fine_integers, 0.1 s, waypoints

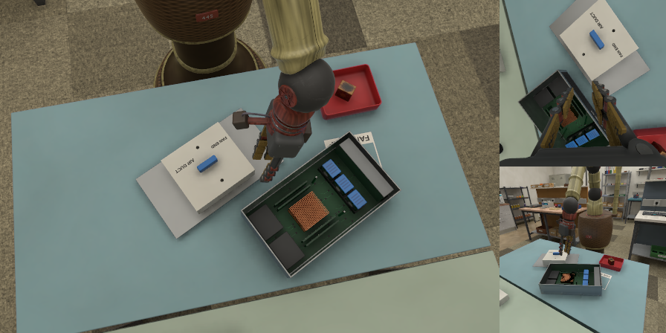R 660 20 141, 10 -21 -97, -96 22 -14, 41. Camera 873 -80 914, -27 8 -96, 28 96 1
65979,1968,14138,18902,-24146,3509,4095

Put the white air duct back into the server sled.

63629,-2556,14138,20867,-21347,4219,4096
